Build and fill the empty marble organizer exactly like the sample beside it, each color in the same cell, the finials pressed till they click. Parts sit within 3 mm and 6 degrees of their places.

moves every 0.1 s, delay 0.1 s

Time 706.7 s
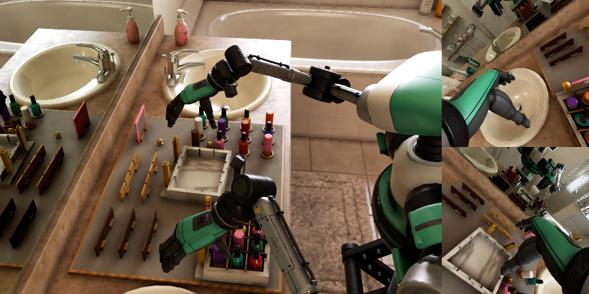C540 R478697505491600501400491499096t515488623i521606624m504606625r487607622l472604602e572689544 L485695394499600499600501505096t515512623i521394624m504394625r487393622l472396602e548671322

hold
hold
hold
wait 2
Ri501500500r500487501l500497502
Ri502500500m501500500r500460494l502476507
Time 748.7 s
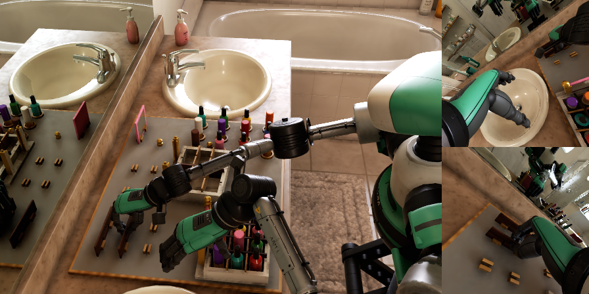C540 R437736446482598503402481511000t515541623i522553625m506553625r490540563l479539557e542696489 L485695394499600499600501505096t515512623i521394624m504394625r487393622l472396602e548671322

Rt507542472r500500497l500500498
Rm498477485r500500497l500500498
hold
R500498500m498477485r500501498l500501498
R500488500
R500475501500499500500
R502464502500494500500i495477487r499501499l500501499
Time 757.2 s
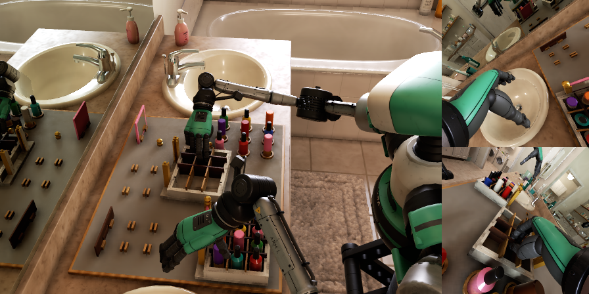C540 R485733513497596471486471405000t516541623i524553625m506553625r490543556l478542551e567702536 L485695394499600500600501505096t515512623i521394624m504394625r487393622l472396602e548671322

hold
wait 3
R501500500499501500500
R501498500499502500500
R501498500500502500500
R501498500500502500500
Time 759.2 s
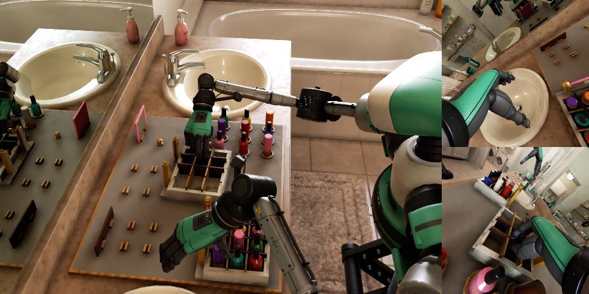C540 R485733513497596471486470405000t515540623i525553625m505553625r490543556l478542551e567702536 L485695394499600500600501505096t515512623i521394624m504394625r487393622l472396602e548671322

Rt500499500i499501500m501501500
Rt500499499i499501499m500501499
Rt500498499i500502499m500502499
R501500500t500494500i500506499m500506499r500498503l500499503
Rt500494501i500506500m500506500r500497504
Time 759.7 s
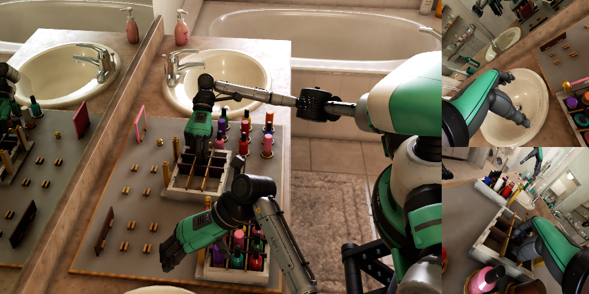C540 R485734513498595470486470406004t515537623i524557625m506557625r490543556l478542551e567702536 L485695394499600499600501505096t515512623i521394624m504394625r487393622l472396602e548671322

Rt500496501i500503501m501504501r500498506l501498506
Rt500499501l501499504
R500495500l500500503
R500486500r500500502l500500502e499492502
R500476500r500500502e498488504
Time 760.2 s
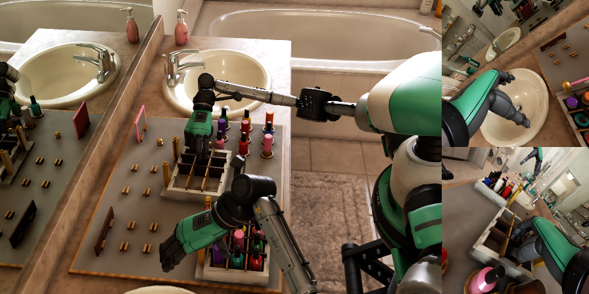C540 R485733513498595470486470406014t515532624i524561625m507562625r490540563l478540557e567702536 L485695394499600499600501505096t515512623i521394624m504394625r487393622l472396602e548671322

R500468500r500500502
R500463500r500500502l501500501
R500457500
R500456500
R501455500
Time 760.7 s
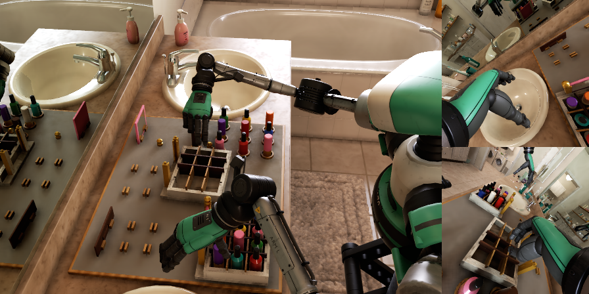C540 R485714513498596470486470406014t515532624i524561625m507562625r490540566l479539559e565696537 L485695394499600499600501505096t515512623i521394624m504394625r487393622l472396602e548671322

R501465499
R500482499
hold
hold
hold
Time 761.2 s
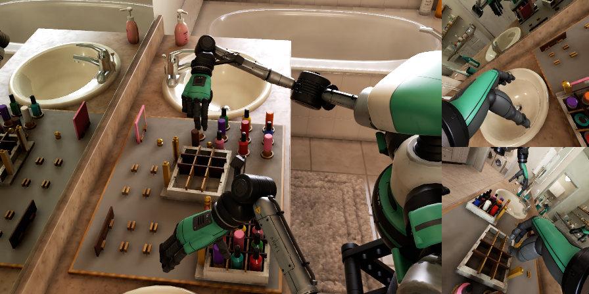C540 R485703513498596471486471405014t515532624i524561625m507562625r490540566l479539559e563690537 L485695394499600499600501505096t515512623i521394624m504394625r487393622l472396602e548671322

R501500500 B500496500
B501484500
B501469500
B502458500
B502453500
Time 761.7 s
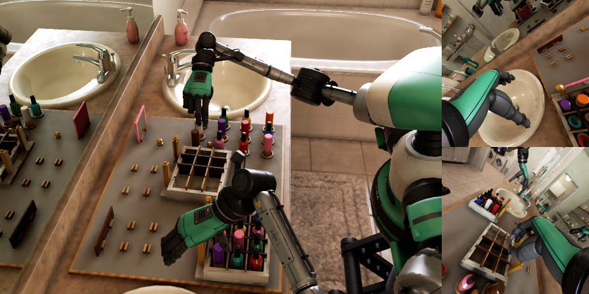C540 R486702520498596471486471405014t515532624i524561625m507562625r490540566l479539559e563690543 L486696401499600500600501505096t515512623i521394624m504394625r487393622l472396602e549671328

B502457500
B501468501
L500501495501500500500 B500485501
L500501493
hold
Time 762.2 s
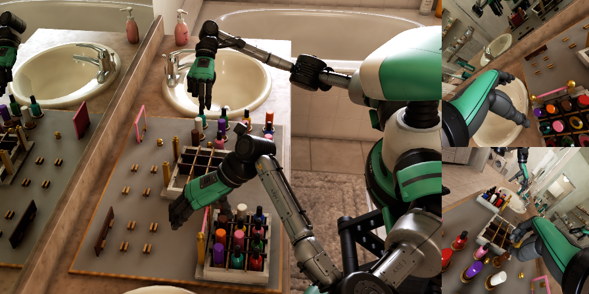C540 R487703539498595470486470406014t515532624i524561625m507562625r490540566l479539559e565690561 L488695420499600499600501505096t515512623i521394624m504394625r487393622l472396602e551671347

hold
hold
hold
hold
hold
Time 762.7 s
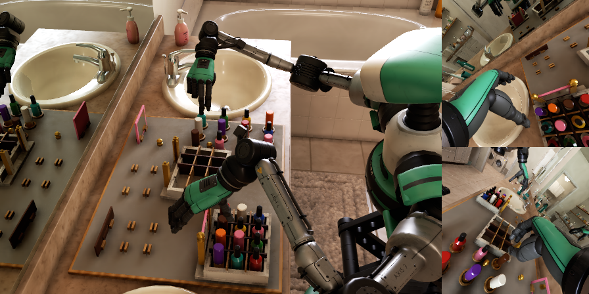C540 R487703537498595470486470406014t515532624i524561625m507562625r490540566l479539559e565690561 L487695419499600500600501505096t515512623i521394624m504394625r487393622l472396602e551671346

hold
hold
hold
hold
Li501500500r500505501
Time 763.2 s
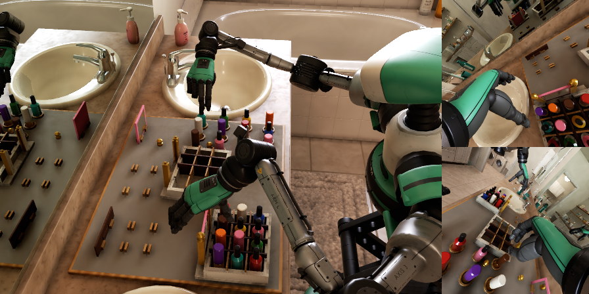C540 R487703537498595470486470405014t515532624i524561625m507562625r490540566l479539559e565690561 L487695418499600500600501505096t515512623i521394624m504394625r487393622l472396602e551671346

Lm501500500r500528499l501515506
Li502500500m502500500r501560477l505546502
Lr502557452l507562477
Lr505530449l506544454
Ll504516459
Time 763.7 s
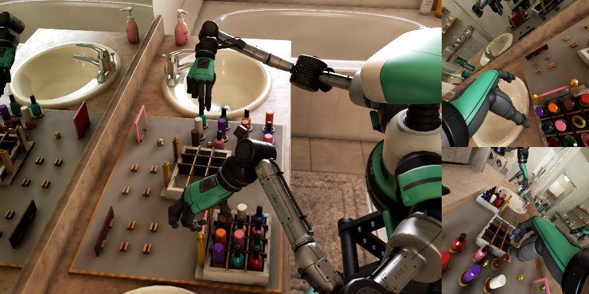C540 R487703537498596470486470405014t515532624i524561625m507562625r490540566l479539559e565690561 L487695418499600500600501505096t515512623i523394624m506394625r490459585l477456592e551671346

Lr500500490l501501482
hold
L494503503t500496501i500507501m500504500r500500499l500499497
L477510510500502502500t500490501i500513501m500510500l500499497
L462517517500503503500t500489501i501514500m500512500
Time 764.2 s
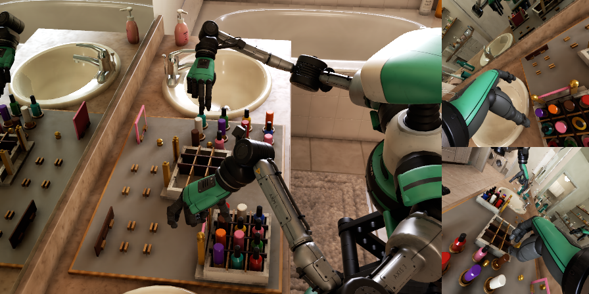C540 R487703537498596470486470405014t515532624i524561625m507562625r490540566l479539559e565690561 L486696419499600500600501505096t515510624i523400625m506396625r490460567l478461561e550671347

L456520520500503504500t500487500i501511500m500512500
L455520520500503505500t500488500i500512500m500512500
L456519520500504505500t500488500i500513500m500512500e481506526
L456519520500504505500t500487500i500512500m500512500e483505526
L456519520500503505500t500489500i500512500m500512500e483506529
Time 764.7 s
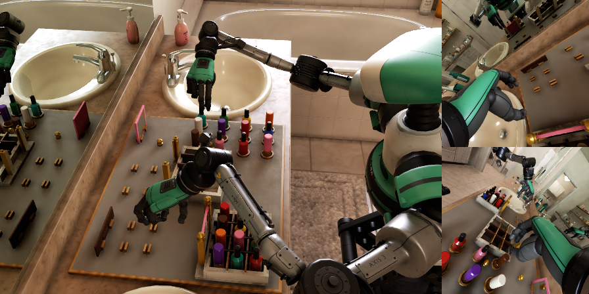C540 R487703537498596471486471405014t515532624i524561625m507562625r490540566l479539559e565690561 L462706429493600499600507498056t515490624i524421625m506417625r490460566l478461560e540675359

L456520520501503505500t500490500i500512500m500512500e484508530
L456520520501503505500t500491500i500505500m500512500
L455519519501503505500t500490500i500505500m500505500
L456519519500503505500t500497500m500505500
L458518518500503505500t500496500
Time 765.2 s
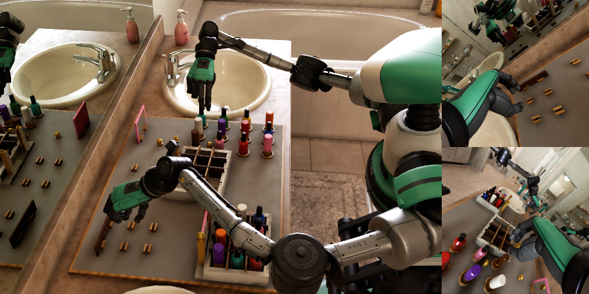C540 R487703537498596471486471405014t515532624i524561625m507562625r490540566l479539559e565690561 L439717439486599500599514493026t515474625i524434626m506432625r490460566l478461560e532679375

L462516517501503504500t500493498i499504499m500505499r500500499
L469514514501503504500t500499500i500501500m501501500r500500499
L477510511t500499500i500499500r500500501
L485505507t500501501m500499500r500500501
L493502503500500502500
